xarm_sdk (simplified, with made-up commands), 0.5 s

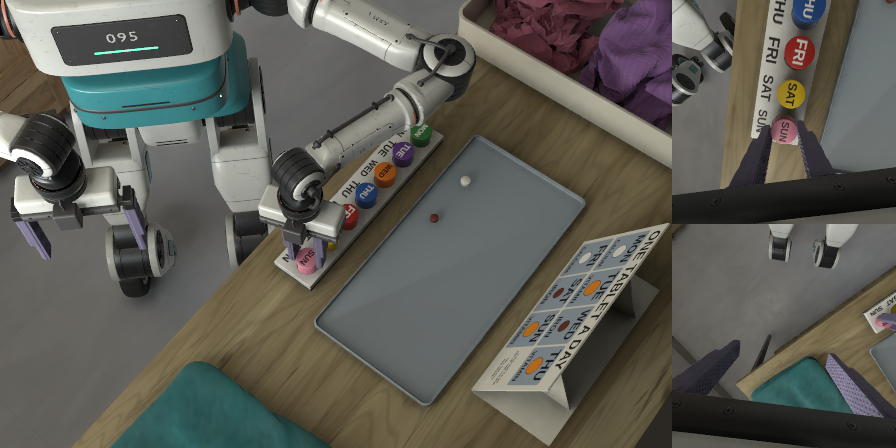R 465 -57 281, 0 0 -100, 0 100 0, 128. L 404 247 54, 0 0 -100, 43 90 0, 37. Base. Camera 1179 257 1562, -48 3 -88, 11 99 -3
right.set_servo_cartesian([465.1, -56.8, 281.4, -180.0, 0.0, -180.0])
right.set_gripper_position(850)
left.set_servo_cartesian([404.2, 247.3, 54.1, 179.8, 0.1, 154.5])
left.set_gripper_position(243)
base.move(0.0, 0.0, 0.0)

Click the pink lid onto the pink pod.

right.set_servo_cartesian([464.9, -56.7, 282.4, -180.0, 0.0, -180.0])
left.set_servo_cartesian([404.3, 246.8, 60.4, 179.8, 0.1, 154.5])
left.set_gripper_position(178)
base.move(0.1, 0.1, 0.0)
